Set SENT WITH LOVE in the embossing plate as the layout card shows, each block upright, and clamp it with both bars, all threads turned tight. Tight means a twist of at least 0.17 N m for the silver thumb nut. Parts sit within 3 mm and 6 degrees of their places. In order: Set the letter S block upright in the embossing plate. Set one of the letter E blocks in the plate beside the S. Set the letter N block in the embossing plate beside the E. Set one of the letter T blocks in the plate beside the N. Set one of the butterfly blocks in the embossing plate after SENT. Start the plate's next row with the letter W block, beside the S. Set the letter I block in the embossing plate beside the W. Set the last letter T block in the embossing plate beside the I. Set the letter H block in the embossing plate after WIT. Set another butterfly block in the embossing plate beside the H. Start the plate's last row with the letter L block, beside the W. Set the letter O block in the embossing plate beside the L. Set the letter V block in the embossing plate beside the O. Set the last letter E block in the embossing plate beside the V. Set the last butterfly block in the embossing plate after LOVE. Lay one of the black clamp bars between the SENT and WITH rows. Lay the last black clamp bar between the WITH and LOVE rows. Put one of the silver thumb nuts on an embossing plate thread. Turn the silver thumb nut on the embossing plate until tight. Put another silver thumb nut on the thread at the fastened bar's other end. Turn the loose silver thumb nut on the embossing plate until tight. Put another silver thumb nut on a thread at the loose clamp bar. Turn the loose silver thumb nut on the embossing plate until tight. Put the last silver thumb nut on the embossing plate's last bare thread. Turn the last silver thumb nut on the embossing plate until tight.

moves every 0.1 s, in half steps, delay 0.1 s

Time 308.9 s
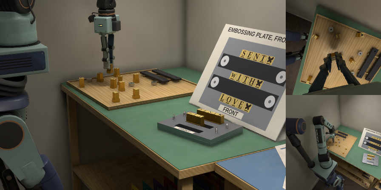C516 R467596698500600500541500591015e427455664

R561494401500438500500
R564500391498434501500
R566500391498432501500
R568498390500430500500
R566500391500430500500
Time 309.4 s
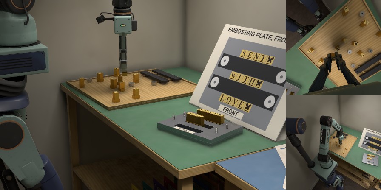C516 R484594672500600500486500599015e441451647

R566500389500432500500
R568500388500432500500
R566500391499432498500
R566500391499430498500
R566498391500430500500
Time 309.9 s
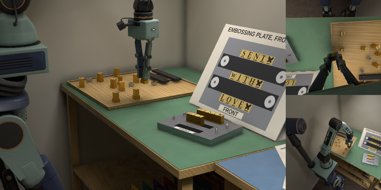C516 R503594642500600500429500571015e453452627

R566500391500432500500
R568500390500430500500
R567500393500430500500
R569500392501432497500
R567500393501432497500
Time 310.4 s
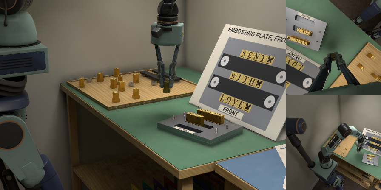C516 R521593612499600500401499513015e463459605

R568500388499430498500
R565502393499432498500
R564502396501434497500
R560506403501440497500
R545522428499454498500
